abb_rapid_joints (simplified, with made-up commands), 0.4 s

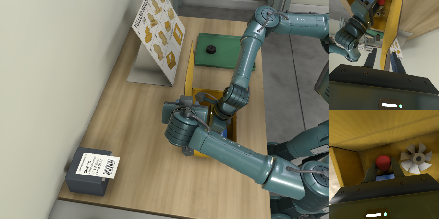R joints 100 -10 -112 75 -100 68 89, 504 119 26, 41 0 -91, 0 -100 0, 39. L joints 98 50 -88 66 -31 80 107, 556 208 247, 2 -87 -49, 100 2 1, 40. Torso joints 292. Base. Camera 504 871 909, 12 -69 -72, -99 -17 0
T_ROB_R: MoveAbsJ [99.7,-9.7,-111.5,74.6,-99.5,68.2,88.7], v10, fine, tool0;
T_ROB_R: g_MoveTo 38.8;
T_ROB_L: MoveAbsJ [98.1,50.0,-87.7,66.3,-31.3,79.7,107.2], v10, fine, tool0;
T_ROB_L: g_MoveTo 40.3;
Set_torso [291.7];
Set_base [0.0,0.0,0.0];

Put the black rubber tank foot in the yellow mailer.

T_ROB_R: MoveAbsJ [99.0,-9.8,-112.1,74.5,-100.1,67.7,88.9], v20, fine, tool0;
T_ROB_R: g_MoveTo 49.8;
